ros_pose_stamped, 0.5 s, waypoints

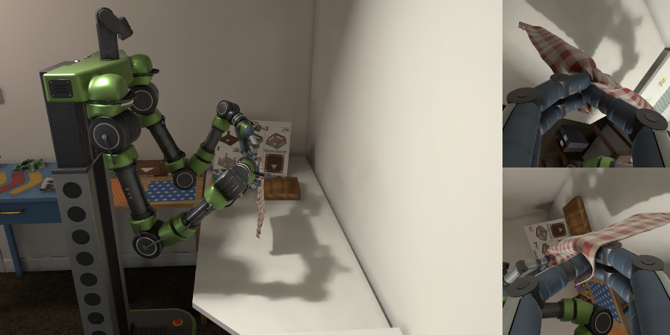R 515 -95 321, 35 74 -57, -24 -52 -82, 0, tips 0 -3 141, 12 5 144, -12 5 144. L 515 112 318, 28 -41 -87, 48 -72 50, 0, tips 0 5 141, 12 -5 143, -12 -8 144. Base. Camera 427 -1431 914, 5 92 -38, 100 -5 0
right_pose: {position: {x: 0.5154, y: -0.0948, z: 0.3215}, orientation: {x: -0.865, y: 0.191, z: -0.101, w: 0.452}}
right_gripper: {position: 0.0000}
right_thumb: {thumb_x: 0.0000, thumb_y: -0.0031, thumb_z: 0.1406}
right_index: {index_x: 0.0115, index_y: 0.0047, index_z: 0.1437}
right_middle: {middle_x: -0.0115, middle_y: 0.0050, middle_z: 0.1437}
left_pose: {position: {x: 0.5148, y: 0.1116, z: 0.3184}, orientation: {x: 0.925, y: 0.281, z: 0.077, w: 0.246}}
left_gripper: {position: 0.0000}
left_thumb: {thumb_x: 0.0000, thumb_y: 0.0048, thumb_z: 0.1410}
left_index: {index_x: 0.0115, index_y: -0.0050, index_z: 0.1433}
left_middle: {middle_x: -0.0115, middle_y: -0.0078, middle_z: 0.1440}
base: {forward: 0.0000, left: 0.0000, turn_left: 0.000}

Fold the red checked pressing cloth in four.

right_pose: {position: {x: 0.5155, y: -0.0948, z: 0.3215}, orientation: {x: -0.865, y: 0.191, z: -0.101, w: 0.452}}
right_thumb: {thumb_x: 0.0000, thumb_y: 0.0138, thumb_z: 0.1304}
right_index: {index_x: 0.0115, index_y: -0.0094, index_z: 0.1359}
right_middle: {middle_x: -0.0115, middle_y: -0.0092, middle_z: 0.1365}
left_pose: {position: {x: 0.5149, y: 0.1118, z: 0.3184}, orientation: {x: 0.925, y: 0.281, z: 0.077, w: 0.246}}
left_thumb: {thumb_x: 0.0000, thumb_y: -0.0127, thumb_z: 0.1310}
left_index: {index_x: 0.0115, index_y: 0.0082, index_z: 0.1363}
left_middle: {middle_x: -0.0115, middle_y: 0.0091, middle_z: 0.1359}
